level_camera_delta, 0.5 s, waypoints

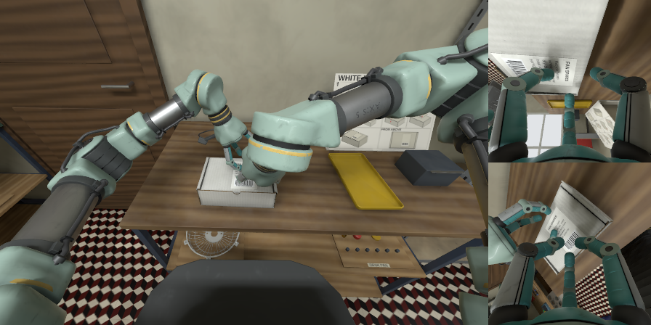R 32 321 325, -6 81 58, -1 58 -81, 20, tips 0 -18 147, 15 9 146, -16 9 147. L 6 372 437, 42 91 0, -45 21 87, 55, tips 0 44 146, 32 -17 146, -23 -14 147. Base. Head 1 42. Camera 472, 0 67 74, 100 0 0

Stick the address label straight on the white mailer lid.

R620470530474499502501t500500500i500500500m499500500 L500492486500500531485t500485501i492503501m499499500 B500500500
